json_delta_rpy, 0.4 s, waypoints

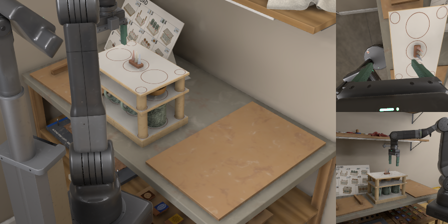R 454 200 335, 0 0 -100, 93 -36 -1, 110. Base. Camera -771 -671 1142, 72 38 -58, 47 -88 1

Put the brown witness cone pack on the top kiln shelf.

{"done": true}
